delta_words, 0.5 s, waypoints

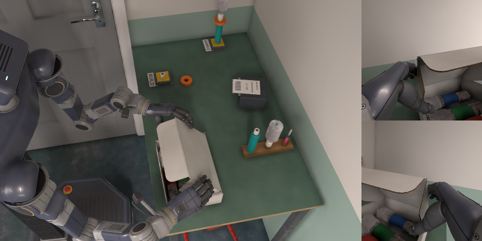R 38 1019 460, 27 64 71, 80 -57 21, 86, tips 15 -4 125, 21 96 126, 4 97 125, -13 98 121, -28 98 106. L -8 1021 672, 55 65 -52, -81 56 -17, 87, tips 15 4 125, 21 -98 125, 4 -99 125, -13 -98 122, -27 -96 107. Base. Camera 1163, 0 82 58, 100 0 0

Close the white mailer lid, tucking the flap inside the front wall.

R right 4 down 6 near 16 tipnear 15 ccw 16 tipright 6 open 1t500500500i500500499r500500500l500500500 L left 6 down 7 away 15 tipaway 16 cw 17 tipleft 1 close 3t500500500i501503501m500503500r500500500l500498499 B500500500
